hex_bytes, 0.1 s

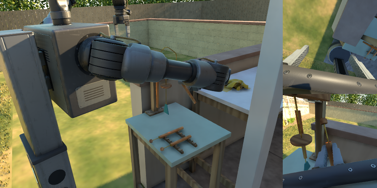R 207 400 1066, -74 17 65, 58 -34 74, 15. L -130 161 1303, 0 100 0, 64 0 -77, 110. Base. Camera 631, -2 40 92, 100 5 0

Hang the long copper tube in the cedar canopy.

8618778A97CF8B3885FFF800800800800800800000800800800
